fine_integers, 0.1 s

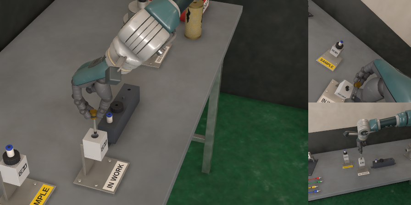R 638 30 185, 0 0 -100, 98 -18 0, 8, tips 15 35 124, 24 57 126, 7 58 125, -10 43 56, -22 42 50. Base. Camera 414 777 836, 10 -77 -63, -99 -14 1
63834,3050,18514,-24121,-20081,-49,762,1544,3455,12402,2431,5659,12569,656,5774,12530,-976,4285,5588,-2176,4189,5050,0,0,0

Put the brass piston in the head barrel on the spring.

63921,3275,17288,-24172,-20124,-19,0,1695,4332,12132,2315,5172,12427,627,5431,12411,-989,4220,5620,-2142,4191,5045,-2,5,2
